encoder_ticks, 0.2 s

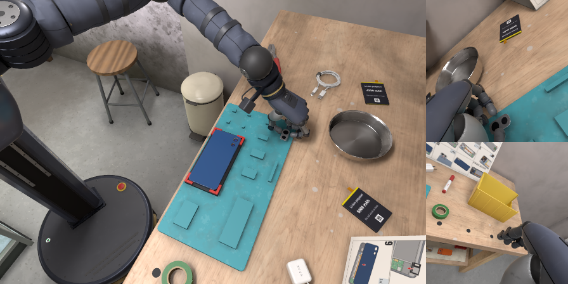R joints 124 17 -84 123 90 -96 105, 373 13 280, 0 0 -100, 100 0 0, 96, tips 15 -12 123, 21 106 124, 4 106 125, -13 107 122, -28 104 102. L joints 74 89 -91 87 71 -40 33, 490 613 14, 0 0 -100, -92 -40 0, 11, tips 18 -29 106, 18 -65 108, 6 -43 74, -10 -40 66, -22 -39 60. Torso joints 688. Base. Camera 700 217 616, -45 33 -83, 66 75 -6
3456,2247,1088,3445,3071,961,3245,96,15,-12,123,21,106,124,4,106,125,-13,107,122,-28,104,102,2891,3064,1009,3042,2851,1597,2429,11,18,-29,106,18,-65,108,6,-43,74,-10,-40,66,-22,-39,60,688,0,0,2048

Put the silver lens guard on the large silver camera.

3456,2247,1088,3445,3071,961,3245,96,15,-12,123,21,106,124,4,106,125,-13,107,122,-28,104,102,2885,3062,1006,3040,2846,1606,2435,11,17,-29,106,18,-65,108,6,-44,75,-10,-40,66,-21,-39,59,688,0,0,2048
